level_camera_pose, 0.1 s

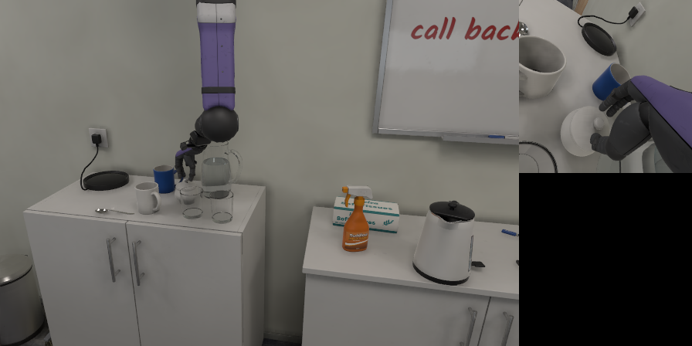R -266 502 1328, 0 100 0, -73 0 68, 37, tips 15 22 122, 23 74 123, 6 74 123, -9 32 77, -18 31 68. Base. Camera 607, 0 35 94, 100 -1 0
R434625582500600500427500568037t500500500i500500500m500500500r500500500l500500500 B500500500

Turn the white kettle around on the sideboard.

R435619580499600498430500571045t500496500i500504500m500503500r500500501l500501501
